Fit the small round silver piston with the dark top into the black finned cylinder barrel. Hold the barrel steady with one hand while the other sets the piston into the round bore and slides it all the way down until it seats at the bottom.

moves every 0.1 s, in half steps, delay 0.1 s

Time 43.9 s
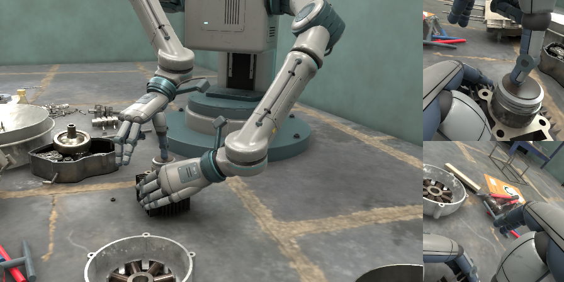C518 R466569432497598480439482422093t515488622i524604619m506604623r491531578l481533570e447468513 L475588441465565568589501546093t518513621i522396619m504402624r487398620l472397597e558505467

R501498504 Lt494469502i499528504l500500501
R502484502495492503500t499513500i500490502m500489499 Lm501517500
R505478507501480496500t500512500i500490501m500489500 Lt494468502
R510484514507470493500t500505500i500492501m500494500e457484520 Ll500502501
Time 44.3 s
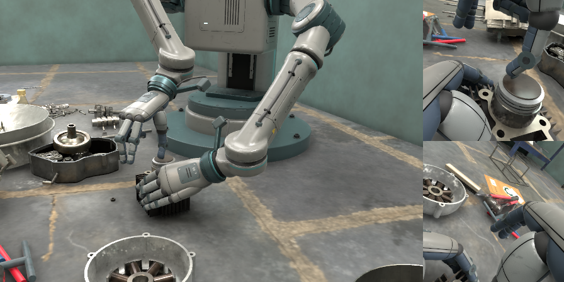C518 R466567433497598480441482421077t515501622i524593622m506593622r491531578l481533570e446466514 L475588440465565568589500546093t518513621i522397619m505402624r488401620l472397598e558505467

R516494518510466489500t500503500m500495501
R515502522510468489500t500501500m500498500
R515506522510468487500t500502500
R515510520510468487500 Ll500498499
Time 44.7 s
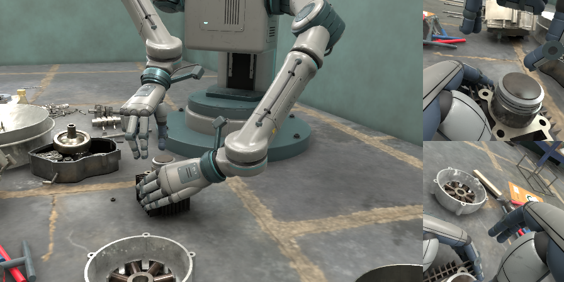C518 R469566437507599488460491409063t515507622i524585623m506586623r491531578l481533570e437463518 L475588440465565568589500546093t518513621i522397619m505402624r488400620l472399599e558505467

R514514518510468487500t500505500i500497500m500497500r500500499l501500499
R512518516510468489500t500501500i500500501m501500500r499500500l501500500
R510520514510470489500m500501500r499500500 Ll500501501
R509526511507480493500r500500501
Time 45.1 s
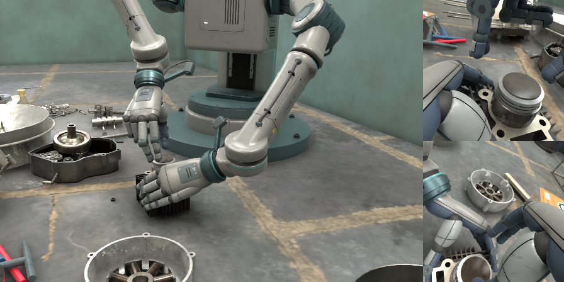C518 R473569441518598498483501401058t515511622i524584623m506584623r491531578l482532570e432464521 L475588440465565568589500546093t518513621i522397619m505402624r488400620l472397598e558505467

R507530507503492496500r501500500
R505524505 Lt495468502l500502501
R502510502r500500499
hold
